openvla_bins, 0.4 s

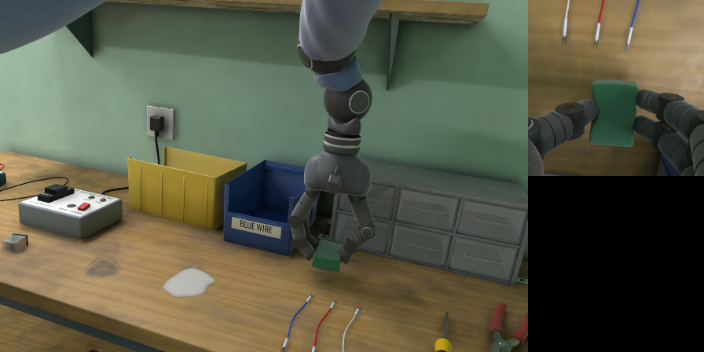R 113 128 798, -8 95 29, -95 -16 26, 36, tips 0 -30 176, 15 29 178, -15 29 178. Camera 406, 8 -95 -29

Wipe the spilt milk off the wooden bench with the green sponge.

59 131 109 128 128 128 36 128 128 128 128 128 128 128 128 128
